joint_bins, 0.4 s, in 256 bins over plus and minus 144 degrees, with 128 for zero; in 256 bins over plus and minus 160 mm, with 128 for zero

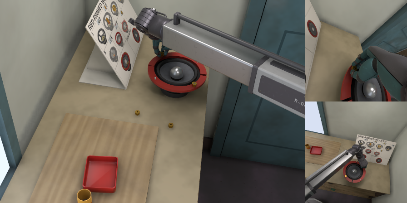R joints 20 85 313 -37 -88 95, 762 -380 114, -1 0 -100, -38 -92 1, 10, tips 15 35 121, 23 60 122, 6 59 123, -8 31 75, -17 31 66. Torso joints 703. Base. Camera 383 818 1059, 23 -68 -70, -92 -37 7

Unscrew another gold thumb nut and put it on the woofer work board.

131 128 69 136 153 90 0 129 134 125 128 125 127 128 125 126 128 127 125 128 127 124 128 128 128 128
